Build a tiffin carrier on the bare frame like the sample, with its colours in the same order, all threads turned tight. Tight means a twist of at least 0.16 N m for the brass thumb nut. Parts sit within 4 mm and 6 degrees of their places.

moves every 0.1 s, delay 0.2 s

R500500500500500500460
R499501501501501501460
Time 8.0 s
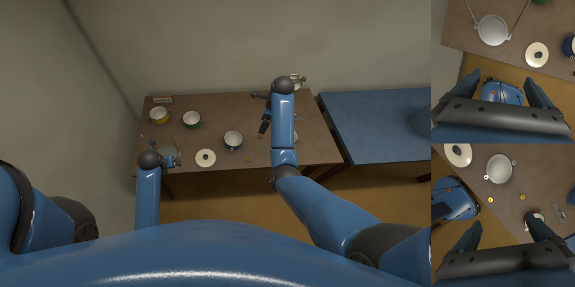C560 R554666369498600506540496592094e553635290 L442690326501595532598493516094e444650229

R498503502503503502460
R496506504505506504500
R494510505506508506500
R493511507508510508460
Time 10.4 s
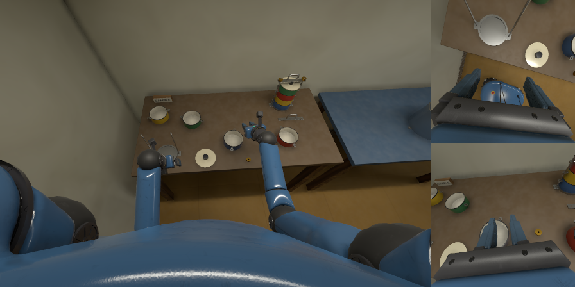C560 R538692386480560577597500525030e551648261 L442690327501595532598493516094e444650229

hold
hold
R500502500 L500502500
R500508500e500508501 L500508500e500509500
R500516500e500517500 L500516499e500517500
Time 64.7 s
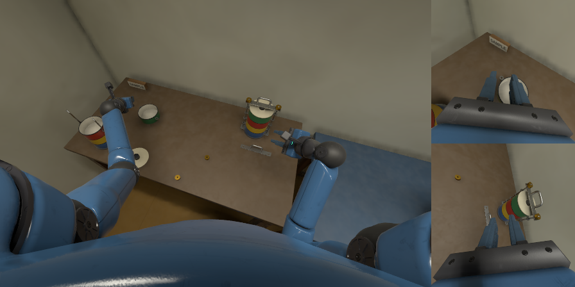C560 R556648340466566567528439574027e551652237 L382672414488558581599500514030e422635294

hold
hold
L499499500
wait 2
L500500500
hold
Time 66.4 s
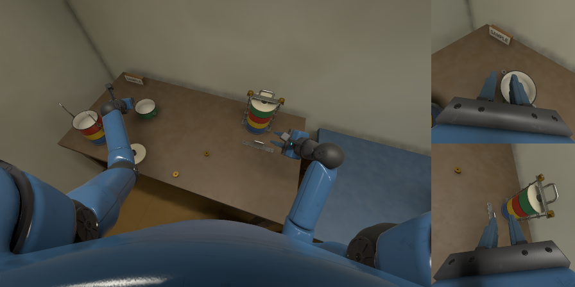C560 R556650340466566567528439574027e551652236 L382674414488558581599500514030e422635294

R500506500
R500501500
hold
hold
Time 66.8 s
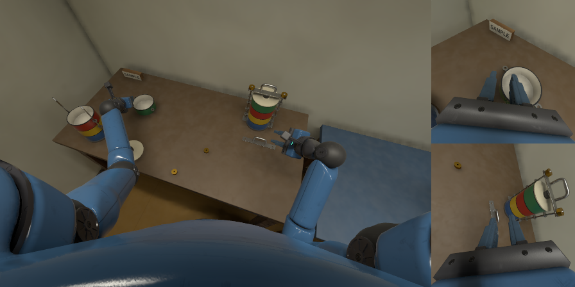C560 R556648340466566567528439574027e551652237 L382672414488558581599500514030e422635294

hold
L500508504
L500515509
L500518512
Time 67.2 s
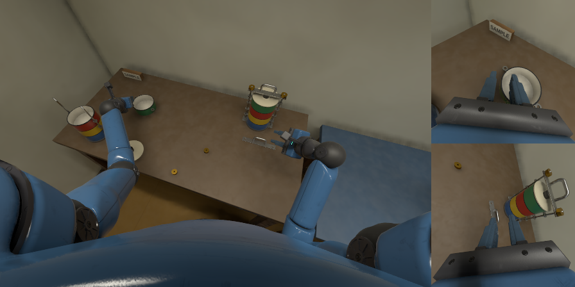C560 R556648340466566567528439574027e551652237 L382672414488558581599500514030e422635294

L499520511
L499518509
L499514506
L500512504
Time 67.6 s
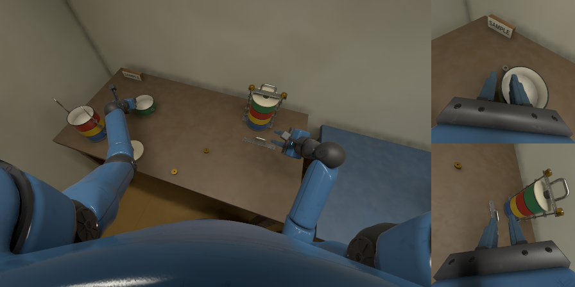C560 R556648340466566567528439574027e551652237 L382680419488558581599500514030e420630299

L500510503
L500506502
L500502501
hold
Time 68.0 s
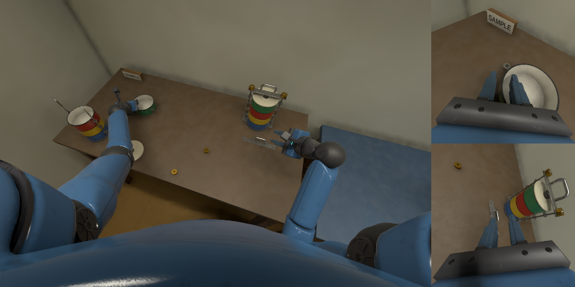C560 R556648340466566567528439574027e551652237 L382686421488558581599500514030e418626304

L500499500500500500470
hold
hold
hold
hold
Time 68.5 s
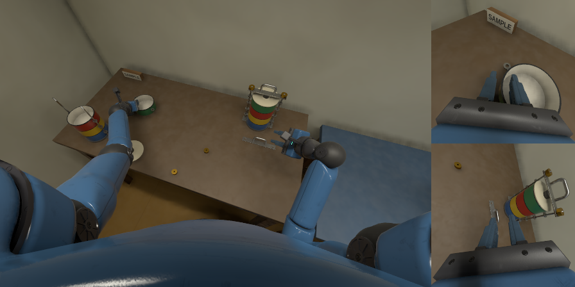C560 R556648340466566567528439574027e551652237 L382686422488558581599500514030e418625305

hold
hold
hold
L500491499
L500482499
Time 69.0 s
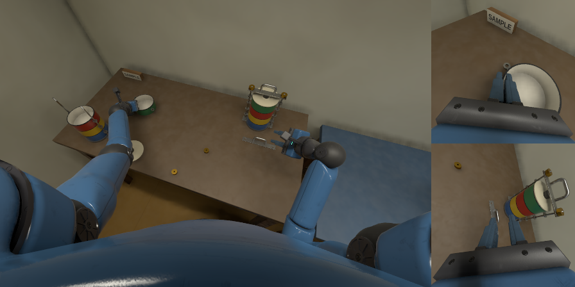C560 R556648340466566567528439574027e551652237 L382686421488558581599500514008e418625305

L499473499
L498467496
L494463488500498500500
L490462480500497500500
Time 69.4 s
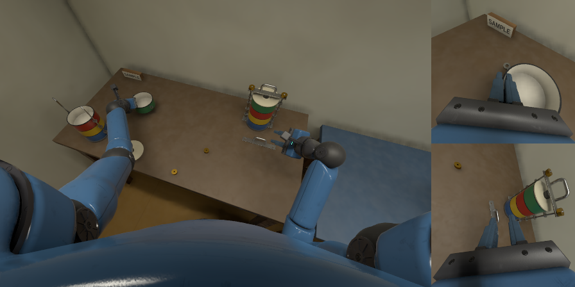C560 R556648340466566567528439574027e551652237 L381680421488558580599500514008e419628302

L488460476500496500500
L488459475500495500500
L488459475499495501500
L488460474499494501500
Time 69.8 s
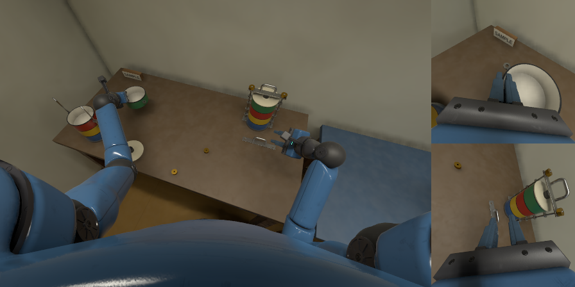C560 R556648340466566567528439574027e551652237 L378663413485558580598501518008e421634294

L485463472499494500500
L481466471500494500500
L479473471501495500500
L479480474501497499500
